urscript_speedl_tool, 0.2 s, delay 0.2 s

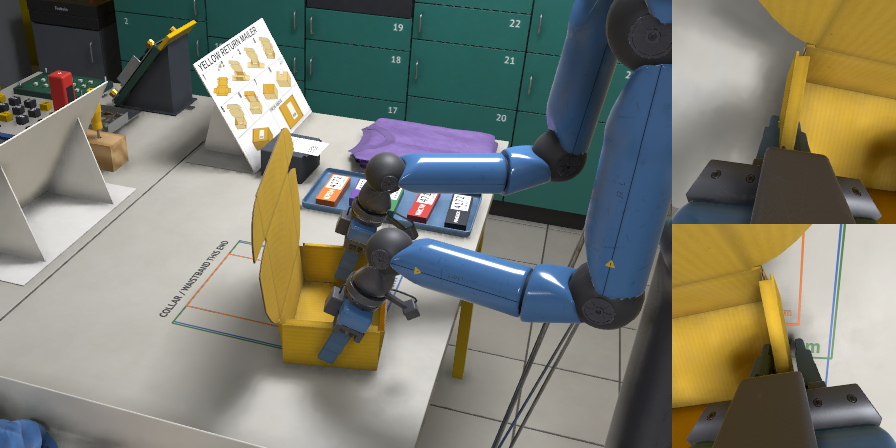R 36 840 1242, -31 95 3, 10 0 100, 32. L 9 844 1001, -40 91 4, 10 0 100, 16. Base. Camera 877, 1 51 86, 100 -2 0

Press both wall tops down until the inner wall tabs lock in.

speedl(in_tool([0.000, 0.000, 0.000, 0.00, 0.00, 0.00]), a=5) # right
rq_move(168) # right
speedl(in_tool([-0.017, -0.003, 0.035, 0.00, 0.00, 0.00]), a=5) # left
rq_move(220) # left
set_base([0.000, 0.000, 0.00])
